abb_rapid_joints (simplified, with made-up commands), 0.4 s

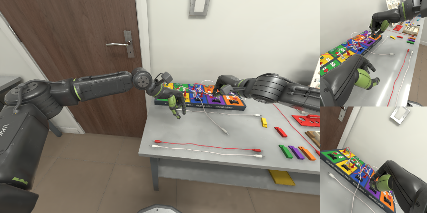R joints 109 58 -108 111 47 -41 67, 580 -198 140, 38 15 -91, 90 19 40, 0, tips 14 40 125, 17 51 125, 6 43 71, -10 40 63, -21 39 57. L joints 92 31 -90 96 102 -46 35, 470 -44 101, -37 -41 -83, -79 61 5, 11, tips 15 -29 125, 15 -67 126, 7 -44 74, -10 -40 66, -21 -39 60. Torso joints 241. Base. Head 6 42. Camera 105 7 467, 74 7 -67, 10 -100 0
T_ROB_R: MoveAbsJ [108.6,57.8,-108.2,111.4,47.1,-41.2,66.8], v10, fine, tool0;
T_ROB_R: g_MoveTo 0.0;
T_ROB_R: Set_thumb [14.5,40.1,125.0];
T_ROB_R: Set_index [16.7,50.9,125.4];
T_ROB_R: Set_middle [6.1,43.3,71.5];
T_ROB_R: Set_ring [-9.8,40.4,63.4];
T_ROB_R: Set_little [-21.4,39.5,57.4];
T_ROB_L: MoveAbsJ [91.6,31.1,-89.9,95.6,102.5,-46.1,34.7], v10, fine, tool0;
T_ROB_L: g_MoveTo 11.1;
T_ROB_L: Set_thumb [15.0,-29.0,124.6];
T_ROB_L: Set_index [14.8,-66.6,126.1];
T_ROB_L: Set_middle [6.5,-43.5,74.2];
T_ROB_L: Set_ring [-9.9,-40.1,66.0];
T_ROB_L: Set_little [-21.2,-38.8,59.9];
Set_torso [241.0];
Set_base [0.0,0.0,0.0];
Set_head [5.7,42.0];

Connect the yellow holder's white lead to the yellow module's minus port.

T_ROB_R: MoveAbsJ [104.9,63.6,-104.5,125.6,41.1,-65.4,97.6], v200, fine, tool0;
T_ROB_R: g_MoveTo 0.4;
T_ROB_R: Set_thumb [14.3,42.3,123.8];
T_ROB_R: Set_index [16.9,51.2,125.1];
T_ROB_R: Set_middle [6.1,43.3,71.7];
T_ROB_R: Set_ring [-9.7,40.4,64.5];
T_ROB_R: Set_little [-21.4,39.5,58.4];
T_ROB_L: MoveAbsJ [87.3,14.2,-86.9,79.2,107.7,-47.4,25.0], v300, fine, tool0;
T_ROB_L: Set_thumb [14.9,-29.2,124.8];
T_ROB_L: Set_index [15.2,-67.2,126.5];
T_ROB_L: Set_middle [6.5,-43.5,74.3];
T_ROB_L: Set_little [-21.0,-38.7,60.0];
Set_torso [238.8];
